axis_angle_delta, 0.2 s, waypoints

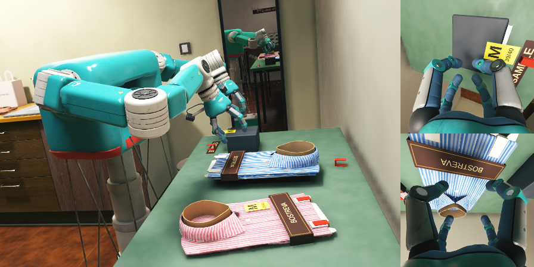R 433 -8 999, 35 23 -91, 33 88 35, 81, tips 0 -47 123, 47 0 123, 0 47 123, -47 0 123. L 382 260 990, 36 -2 -93, -51 -84 -18, 28, tips 0 21 123, 21 0 123, 0 -21 123, -21 0 123. Base. Camera 749 -1043 1302, -36 89 -27, 93 34 -13

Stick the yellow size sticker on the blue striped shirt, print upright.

right position: 0.0 0.0 0.0; rotation: 0.09 0.01 1.00 0.4; thumb: 0.0 0.0 0.0; index: 0.1 0.0 0.0; middle: 0.0 0.0 0.0; ring: 0.0 0.0 0.0
left position: 0.0 0.1 0.0; gripper: 2.8; thumb: 0.0 0.0 0.0; index: 0.0 0.0 0.0; middle: 0.0 0.0 0.0; ring: 0.0 0.0 0.0
base: -0.5 -0.5 6.4
